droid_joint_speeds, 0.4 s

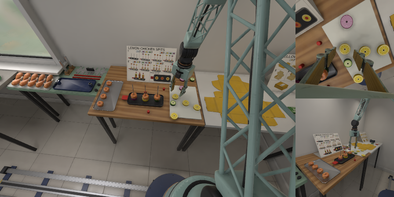R joints -5 42 116 1 23 41, 715 60 88, 0 0 -100, -59 -81 0, 70. Torso joints 163. Camera 55 218 786, 62 7 -78, 11 -99 0

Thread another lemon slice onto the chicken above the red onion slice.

[0.00, 0.06, 0.00, 0.00, -0.05, 0.00, 0.60, 0.000]
